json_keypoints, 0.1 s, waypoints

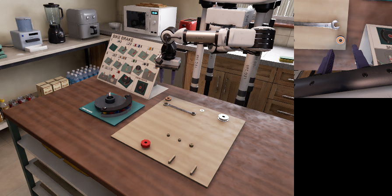R 580 -120 121, -8 -3 -100, 26 -97 0, 44. Base. Camera 1441 361 536, -73 -51 -46, -58 81 2
{"arm": {"points": [589.7, -116.8, 240.2, 572.0, -88.8, 120.5, 588.6, -150.9, 120.8]}, "base": [0.0, 0.0, 0.000]}

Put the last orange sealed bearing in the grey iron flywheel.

{"arm": {"points": [575.3, -110.5, 197.5, 557.1, -82.7, 77.8, 573.6, -144.8, 78.1]}}
